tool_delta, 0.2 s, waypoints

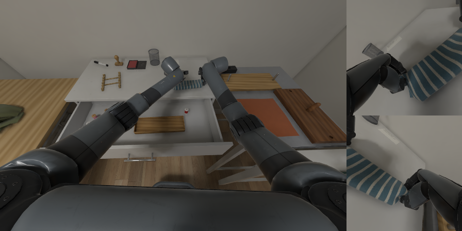R 210 523 644, 1 100 1, -4 -1 100, 0, tips 15 36 122, 24 53 124, 6 53 124, -13 42 57. L -7 523 641, -1 100 1, 4 1 -100, 0, tips 17 -42 120, 24 -58 124, 6 -53 122, -14 -42 57. Base. Head 2 55. Camera 1399, 0 82 58, 100 0 0

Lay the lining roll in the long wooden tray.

R500500501501500500499t505524490i499487495m500487493r500500500 L500500501499500500500t503483493i499513495m500509496r500500500 B500500500
